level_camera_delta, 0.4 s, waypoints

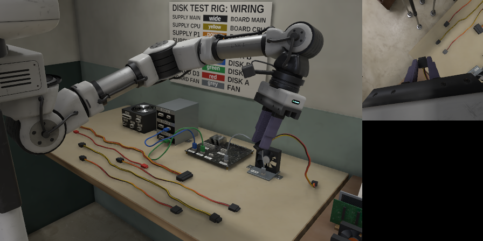R 176 284 654, -32 94 -9, -26 1 97, 24. Base. Camera 549, 0 34 94, 100 0 0

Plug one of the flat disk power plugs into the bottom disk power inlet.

R486367509502546467477
